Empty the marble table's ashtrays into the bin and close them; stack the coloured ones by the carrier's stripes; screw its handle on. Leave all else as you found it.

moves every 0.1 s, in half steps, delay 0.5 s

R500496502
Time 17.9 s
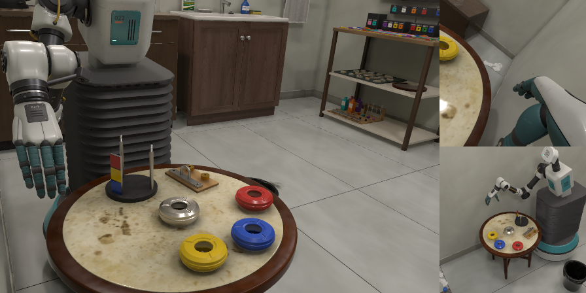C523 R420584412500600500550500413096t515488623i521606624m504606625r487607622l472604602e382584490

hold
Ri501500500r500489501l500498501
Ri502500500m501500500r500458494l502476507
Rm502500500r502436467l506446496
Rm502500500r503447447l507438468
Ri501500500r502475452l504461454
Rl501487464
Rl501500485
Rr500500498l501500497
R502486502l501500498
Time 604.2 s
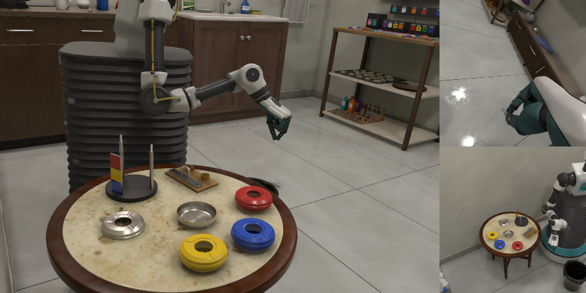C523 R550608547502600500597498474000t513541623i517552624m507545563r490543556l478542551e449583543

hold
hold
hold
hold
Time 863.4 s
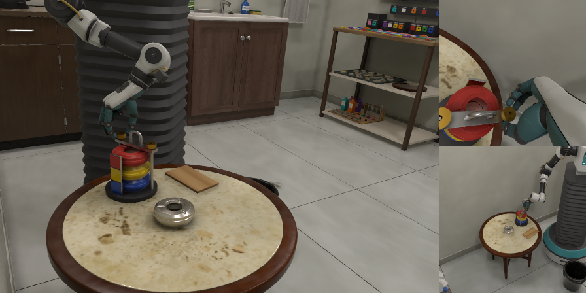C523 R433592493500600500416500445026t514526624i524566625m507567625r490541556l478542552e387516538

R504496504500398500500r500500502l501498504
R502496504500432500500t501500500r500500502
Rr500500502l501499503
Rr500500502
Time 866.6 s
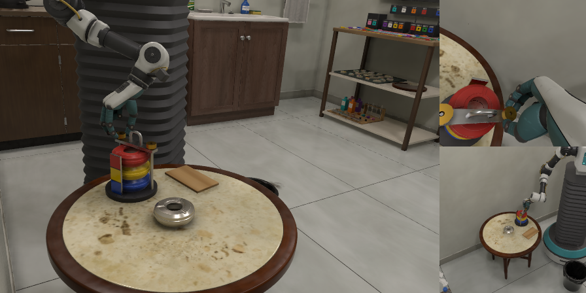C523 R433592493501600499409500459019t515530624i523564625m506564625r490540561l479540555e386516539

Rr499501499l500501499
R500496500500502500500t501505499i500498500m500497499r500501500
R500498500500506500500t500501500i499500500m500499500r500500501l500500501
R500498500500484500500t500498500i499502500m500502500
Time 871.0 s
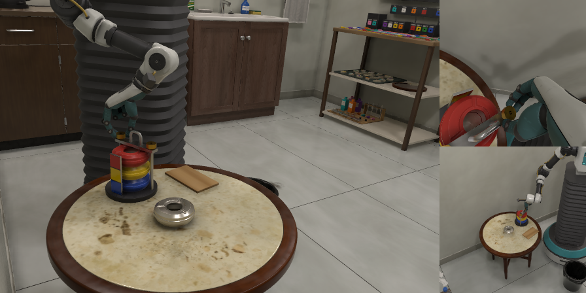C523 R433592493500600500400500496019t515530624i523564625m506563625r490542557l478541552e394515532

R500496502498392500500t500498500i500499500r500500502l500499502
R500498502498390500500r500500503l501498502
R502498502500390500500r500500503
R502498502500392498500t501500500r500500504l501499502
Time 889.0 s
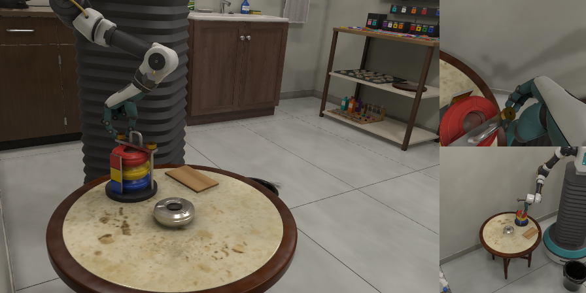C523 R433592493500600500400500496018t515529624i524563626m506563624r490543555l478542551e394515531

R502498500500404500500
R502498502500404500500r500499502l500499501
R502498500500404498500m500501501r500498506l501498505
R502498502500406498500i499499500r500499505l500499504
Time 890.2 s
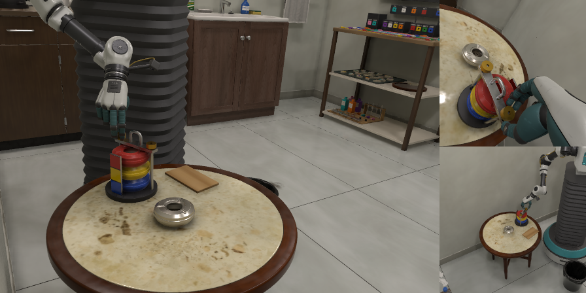C523 R432592493500600500511500401027t515525625i523568626m506568625r490540561l478539556e365500539

hold
Ri500494500m500495500
Rt500501500i500498500m500499500
Rt500507498i500496499m500497499r500500499l501500499
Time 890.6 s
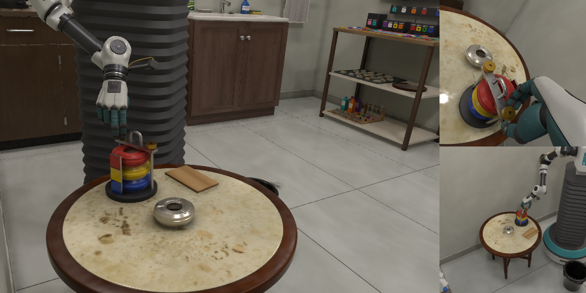C523 R432592493500600500513500401028t515525625i523568626m506568625r490540566l478539559e365500539

Rt501513496i499493497m500495497r500500497l501500497
Rt501517495i499491497m500493497
Rt502515495r500500497
R502498500500524500500t502516495i499490497r500500497l501500497
R502498500500568500500
R502496500500602500500r500500497
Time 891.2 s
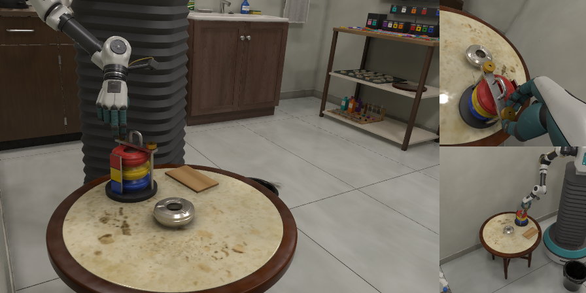C523 R432592493500600500513500401021t515529625i524565626m506564626r490540566l479539559e365500538

R502496500500614502500r500500497l500500498
R502498500500616502500
R500498502500618502500
R500496502500618502500t507516495m499493497r500501498l500501499
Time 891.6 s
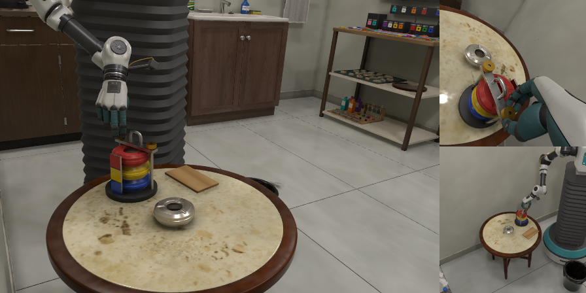C523 R432592493500600500511500401018t515530624i524564625m506563625r490540563l479539557e365501539

R500496502500618502500
R500496500500592502500
R500496500502548502500t511516496i497492498m500493498r499501499l500501499
R498496502
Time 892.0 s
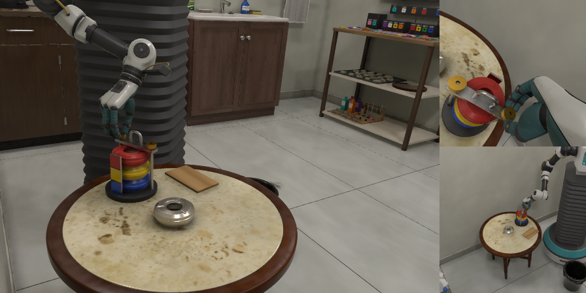C523 R433592493501600500445501417018t513530624i525563625m507563625r490540559l479539554e379513542

hold
Rt510516495m500492497r500502499l500501499
Rt507513497i498494499m500494498r500501499
R498498504500506500500t502504499i499498499m500498499r500501500
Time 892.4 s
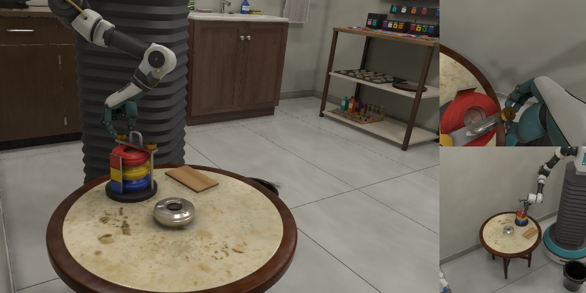C523 R433592493501600499401500489017t511531624i525562625m506563625r491540557l479540552e393516533

R498498504500504500500t499499500i500501500m500501500r500499501l500499501
R498498504500478500500t499497500i500503500m500504500
R500498502500448500500t500496500i500504500m500505500
R500498502500432500500
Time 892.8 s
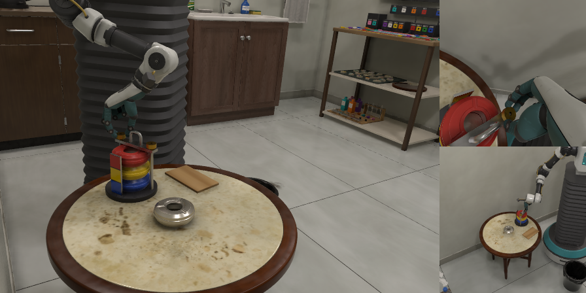C523 R433592493500600500400500495017t513530624i525562625m506563625r490542556l478541551e393515531

R500496502498432500500m500501500
R502496502498456500500t501500500i500502500r500500501l501500501
Rt502500500r500500502
Ri499501500r500499506l501499505
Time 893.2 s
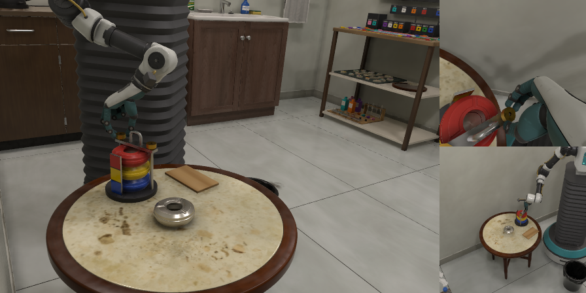C523 R433592493500600500401500486023t512527624i525564626m506566625r490541557l478541552e393515532

Rt502500500
Rr500500503l500499503
Rr500500502l500500502
Rt501505500i500494500m500495500r500500503l500500503
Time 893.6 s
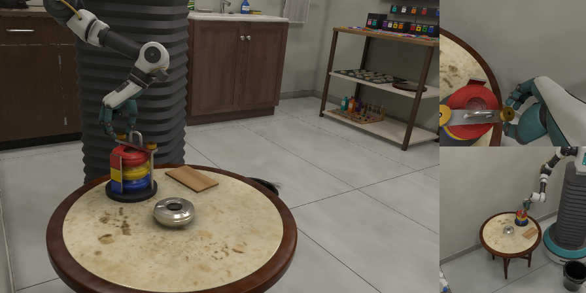C523 R432592493500600500413500450027t512525624i525567626m506568625r490541558l478541552e387516539

hold
Ri500494500m500495500
Ri500498499m500499499
Rt501508498i499496499m500497499r500500499l501500499
Rt501514496i499493498m500495498r500500497l501500497
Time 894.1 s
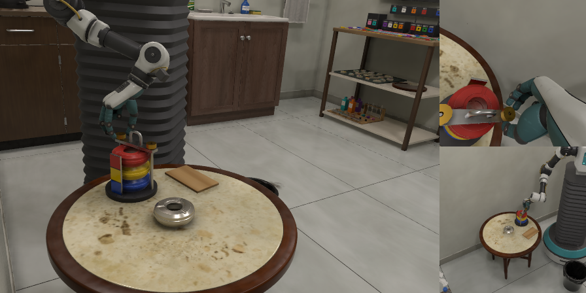C523 R433592493500600500413500450028t514525624i524568626m506568625r490540563l478539557e386516539

R500498500500504502500t502516495m500494497
R500498500500526500500t502517495i499491497m500493497r500500497
R500498500500550500500r500500497l500500498
R500496500500564500500l500500498
R500496502500562502500i498493498r500500497l500500498
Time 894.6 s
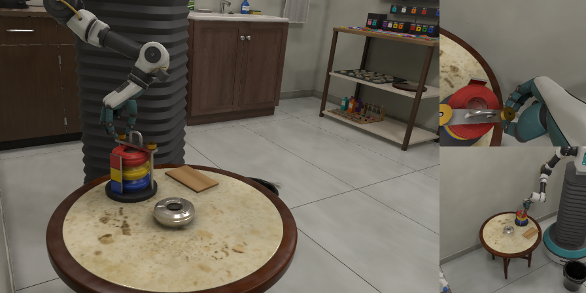C523 R433592493500600500413500451020t515528624i524564626m506563625r490540565l479539559e386516539

R500496502500540502500t506516495m499492497r500500497l500501498
hold
Rt509516496r500501498l500501498
hold
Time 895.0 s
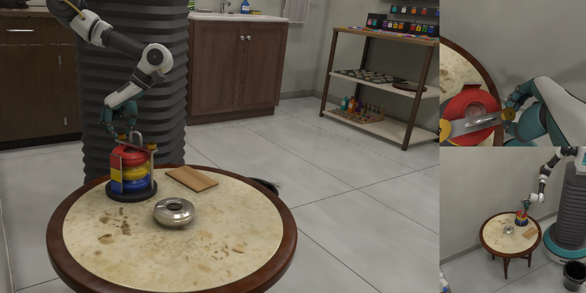C523 R433592493500600499404500472019t512529624i524562625m506564625r490540561l479540556e389516536

Rt510515496i498493498m500492497r500501498l500501498
R500496504502504500500t505508498i499497499m500496499r500500499l500500499
R498496504502508500500t499500500i500499500m500501500r500499501l500500501
R498494504500500500500t499498500i500502500m500502500
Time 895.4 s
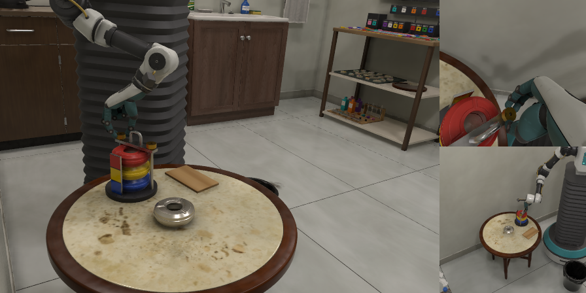C523 R433592493500600499400500495017t510530624i524561625m506563625r490540558l479541553e394515532

R500490504500482500500t499496500i500504500m500504500
R502488504500468500500t501495500i500508500m500506500r500500502l500500502
R502486502500462500500t503495500i499508500r500500503l500500503
R500484500500460500500t504498500i499505500r500499503l501498505
R500480500500460500500i499501500r500500502l501498503
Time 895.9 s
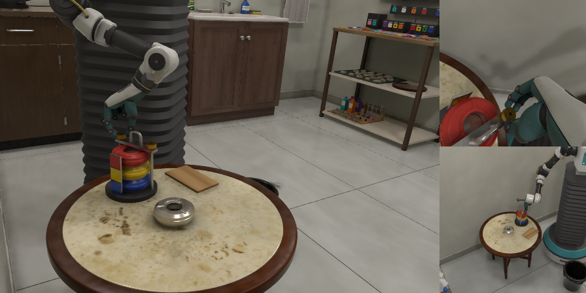C523 R433592493500600500400500498019t510528624i525562625m506564625r490540558l478541552e394515531

R502478502500460500500r500500502l501499503
R502474502500460500500t501500500r500500502l500500502
R502470504498462500500m501500500r500500502
R500466508498460500500r500500502
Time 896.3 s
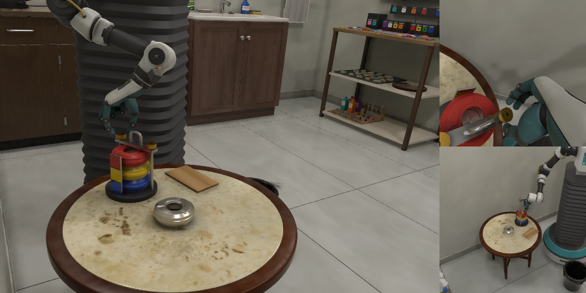C523 R432590493500600500403500476032t512523624i524570625m506570625r490540560l478541555e391515533

R500466516500460500500
R500464526500460500500r500500502
R500462534500462500500r499501501
R498460542500462500500
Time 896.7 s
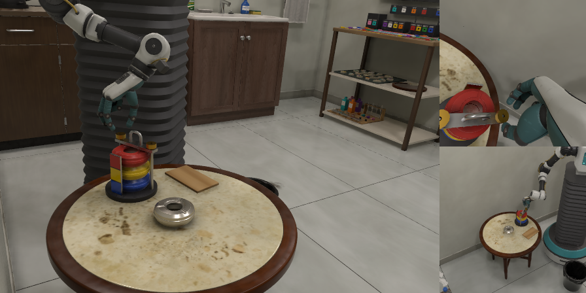C523 R432585493500600500414500449032t514523624i524570625m506570625r491539563l479539559e385513535

R498462542500464500500
R500466538500468500500
R502476526500476500500
R502488514
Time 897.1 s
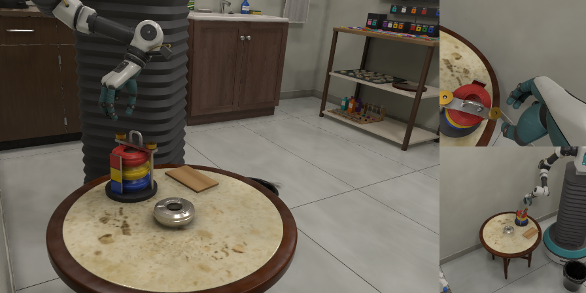C523 R432578497500600500432500427032t515523624i524570625m507570625r491539565l479539559e376509536

hold
R502498500500500500500
hold
hold
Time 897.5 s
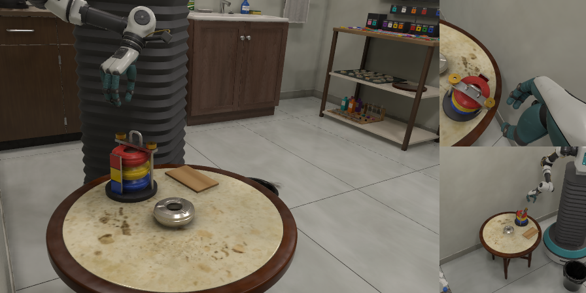C523 R432571505500600500452500412032t515523624i524570625m507570625r490540566l479539559e368505542

hold
hold
hold
hold
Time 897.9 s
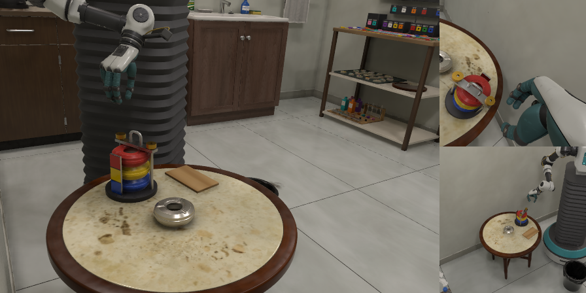C523 R432571505500600500454500411032t515523624i524570625m507570625r490540566l478539559e366504543

hold
hold
hold
hold
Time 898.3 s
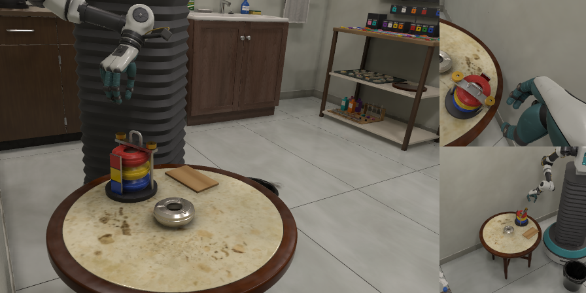C523 R432571505500600500454500411032t515523624i524570625m507570625r490540566l478539559e366504543

hold
hold
hold
hold
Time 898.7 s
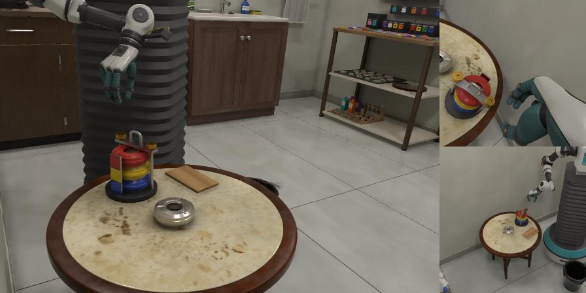C523 R432571505500600500454500411032t515523624i524570625m507570625r490540566l478539559e366504543

done
